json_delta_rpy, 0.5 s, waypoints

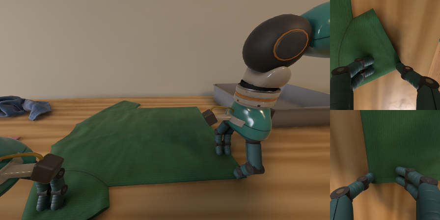R 382 -172 19, 1 0 -100, 100 0 1, 43, tips 0 -31 145, 12 29 147, -12 29 147. L 286 186 18, 0 0 -100, -100 1 0, 44, tips 0 31 146, 12 -30 146, -12 -30 146. Base. Head -3 27. Camera 199 -6 247, 89 -5 -45, -6 -100 0

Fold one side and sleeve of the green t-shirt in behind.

{"right": {"position": {"x": 0.0, "y": 0.0, "z": -3.0}, "grip": 0.29, "thumb": {"thumb_x": 0.0, "thumb_y": 4.0, "thumb_z": 0.0}, "index": {"index_x": 0.0, "index_y": -3.9, "index_z": -0.2}, "middle": {"middle_x": 0.0, "middle_y": -3.9, "middle_z": -0.3}}, "left": {"position": {"x": -0.3, "y": 0.0, "z": -0.9}, "rotation": {"roll": 0.0, "pitch": 0.2, "yaw": 0.0}, "grip": 0.28, "thumb": {"thumb_x": 0.0, "thumb_y": -5.0, "thumb_z": 0.0}, "index": {"index_x": 0.0, "index_y": 4.4, "index_z": 0.6}, "middle": {"middle_x": 0.0, "middle_y": 4.4, "middle_z": 0.5}}, "base": {"forward": -0.2, "left": 0.0, "turn_left": 0.0}}
